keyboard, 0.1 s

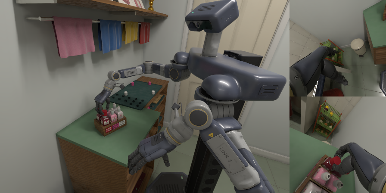R -241 512 786, 1 100 0, -61 0 -79, 23, tips 15 27 124, 24 65 125, 6 65 125, -10 42 56, -22 42 51. L 33 413 327, 0 100 0, 100 0 5, 96, tips 15 12 123, 21 -106 124, 4 -106 125, -13 -107 122, -28 -104 102. Base. Camera 678, 2 45 89, 100 -4 0

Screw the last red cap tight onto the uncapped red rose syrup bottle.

R> e8 x14
